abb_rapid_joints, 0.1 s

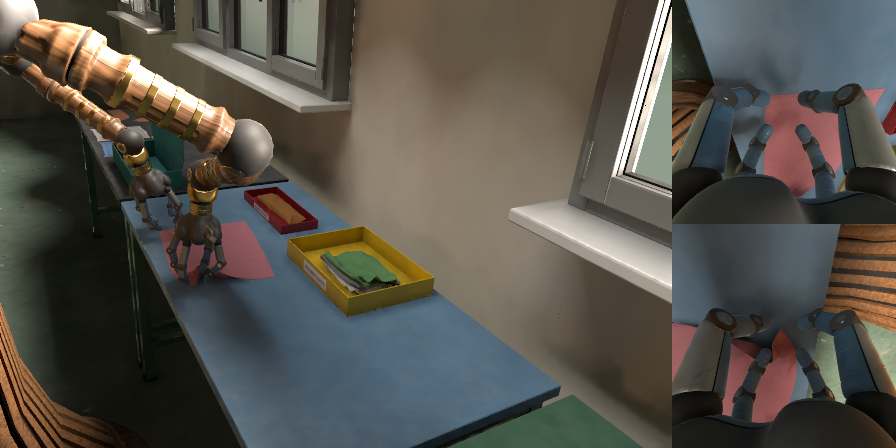R joints 20 63 -119 97 65 -68 -47, 452 39 44, -13 0 -99, -70 71 9, 60, tips 0 -40 179, 40 0 179, 0 40 179, -40 0 179. L joints 91 69 -137 116 29 -51 -80, 461 422 50, 31 1 -95, 67 70 22, 60, tips 0 40 178, 40 0 179, 0 -39 179, -40 0 179. Torso joints 548. Base. Camera 104 -1315 808, 46 79 -40, 88 -48 6
T_ROB_R: MoveAbsJ [19.5,62.9,-119.4,96.8,65.1,-67.7,-47.0], vmax, fine, tool0;
T_ROB_R: g_MoveTo 60.1;
T_ROB_R: Set_thumb [0.0,-39.9,179.3];
T_ROB_R: Set_index [39.7,-0.2,179.0];
T_ROB_R: Set_middle [0.1,39.9,178.7];
T_ROB_R: Set_ring [-39.7,-0.2,178.8];
T_ROB_L: MoveAbsJ [90.7,69.2,-137.3,115.7,28.6,-51.1,-80.1], vmax, fine, tool0;
T_ROB_L: g_MoveTo 60.0;
T_ROB_L: Set_thumb [0.0,40.3,178.4];
T_ROB_L: Set_index [40.0,0.0,178.7];
T_ROB_L: Set_middle [0.0,-39.4,179.0];
T_ROB_L: Set_ring [-39.8,0.2,179.0];
Set_torso [548.0];
Set_base [0.0,0.0,0.0];

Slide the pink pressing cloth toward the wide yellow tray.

T_ROB_R: MoveAbsJ [19.9,62.8,-120.0,98.0,63.8,-67.9,-45.6], vmax, fine, tool0;
T_ROB_R: Set_thumb [0.0,-40.0,179.2];
T_ROB_R: Set_index [39.8,-0.2,179.0];
T_ROB_R: Set_middle [0.1,39.7,179.2];
T_ROB_R: Set_ring [-40.2,0.3,178.4];
T_ROB_L: MoveAbsJ [89.5,69.5,-136.5,115.7,29.9,-51.8,-80.1], vmax, fine, tool0;
T_ROB_L: g_MoveTo 60.8;
T_ROB_L: Set_thumb [0.0,40.4,178.4];
T_ROB_L: Set_index [40.6,-0.2,178.9];
T_ROB_L: Set_middle [0.1,-39.7,179.1];
T_ROB_L: Set_ring [-39.9,0.2,179.0];
